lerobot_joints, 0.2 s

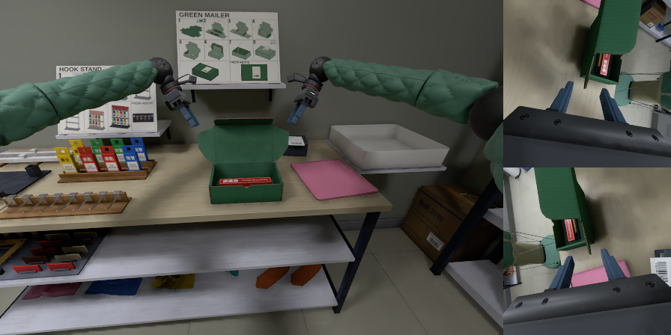R joints 109 38 -102 69 137 -92 -54, 912 -226 229, -24 50 -83, 96 -1 -28, 50. L joints 103 33 -92 68 131 -92 -48, 918 145 227, -25 -50 -83, -96 1 28, 50. Torso joints 452. Base. Head -5 29. Camera 157 -7 457, 87 -7 -49, -8 -100 0
{"right_j1.pos": 108.8, "right_j2.pos": 37.9, "right_j3.pos": -101.7, "right_j4.pos": 68.6, "right_j5.pos": 136.9, "right_j6.pos": -91.6, "right_j7.pos": -53.6, "right_grip.pos": 46, "left_j1.pos": 103.3, "left_j2.pos": 33.0, "left_j3.pos": -92.1, "left_j4.pos": 68.0, "left_j5.pos": 131.5, "left_j6.pos": -91.8, "left_j7.pos": -47.7, "left_grip.pos": 45, "t1.pos": 452.0, "forward.pos": 0.0, "left.pos": 0.0, "turn_left.pos": 0.0, "pan.pos": -4.7, "tilt.pos": 28.6}

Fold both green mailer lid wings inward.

{"right_j1.pos": 108.9, "right_j2.pos": 37.9, "right_j3.pos": -101.8, "right_j4.pos": 68.9, "right_j5.pos": 136.8, "right_j6.pos": -91.1, "right_j7.pos": -53.2, "right_grip.pos": 46, "left_j1.pos": 103.3, "left_j2.pos": 33.1, "left_j3.pos": -92.0, "left_j4.pos": 68.2, "left_j5.pos": 131.5, "left_j6.pos": -91.7, "left_j7.pos": -47.6, "left_grip.pos": 45, "t1.pos": 451.9, "forward.pos": 0.0, "left.pos": 0.0, "turn_left.pos": 0.0, "pan.pos": -4.7, "tilt.pos": 28.6}
